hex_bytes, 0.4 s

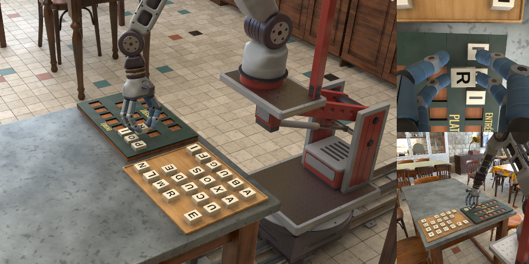R -132 862 1445, 15 95 -28, -81 -4 -59, 34, tips 18 -25 146, 18 25 147, -18 26 147, -18 -26 147. Base. Camera 936, 2 52 85, 100 -4 0

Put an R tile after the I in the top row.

4538E073F7BA7C6853BA78008008008008008008007F280980080D7F7800800800
